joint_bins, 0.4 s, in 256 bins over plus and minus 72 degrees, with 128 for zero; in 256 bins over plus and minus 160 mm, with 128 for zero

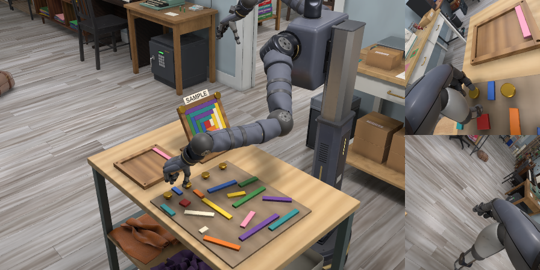R joints 111 11 -86 111 -104 97 -81, 438 54 341, 0 0 -100, 100 0 0, 96, tips 15 -12 123, 21 106 124, 4 106 125, -13 107 122, -28 104 102. L joints -49 42 78 69 87 -72 -53, 109 766 74, 1 -2 -100, -95 -30 0, 19, tips 15 -23 124, 15 -71 125, 7 -43 74, -10 -40 66, -21 -39 60. Torso joints 728. Base. Camera -774 1639 992, 57 -65 -51, -76 -65 -2

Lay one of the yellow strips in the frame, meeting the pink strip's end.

128 128 128 128 128 128 128 255 128 128 128 128 128 128 128 128 128 128 128 128 128 128 128 129 106 139 153 98 136 173 50 128 128 128 128 128 128 128 128 128 128 128 128 128 128 128 127 128 128 128
